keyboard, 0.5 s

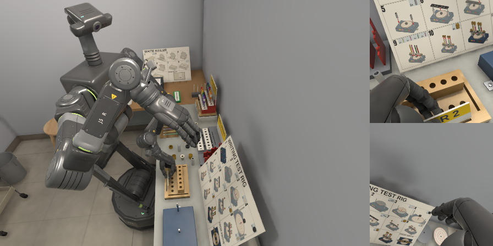R -41 403 396, 0 100 1, 97 0 -25, 96, tips 15 -12 123, 21 106 124, 4 106 125, -13 107 122, -28 104 102. L -126 869 556, -4 89 -45, -99 -10 -10, 0, tips 15 -40 124, 24 -55 126, 6 -55 125, -10 -41 59, -21 -41 54. Base. Camera 928, -3 67 74, 100 4 0

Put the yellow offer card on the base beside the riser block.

L> a6 q1 l6
